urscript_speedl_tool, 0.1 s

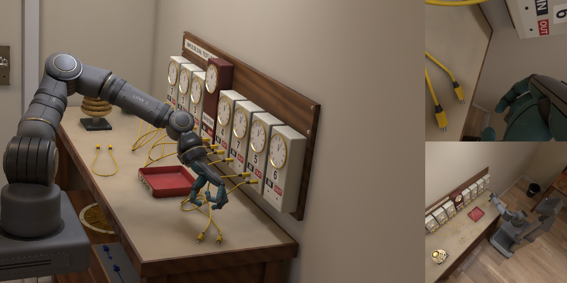R 48 676 1447, -14 84 -53, 98 4 -19, 13, tips 14 21 90, 14 57 92, 5 37 62. Base. Camera 760, 3 33 94, 100 -9 0

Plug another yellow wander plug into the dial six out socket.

speedl(in_tool([0.050, -0.003, 0.076, 0.03, -0.03, 0.09]), a=5)
rq_move(211)
set_thumb([0.000, 0.000, 0.000])
set_index([0.000, 0.000, 0.000])
set_middle([0.000, 0.000, 0.000])
set_base([0.000, 0.000, 0.00])
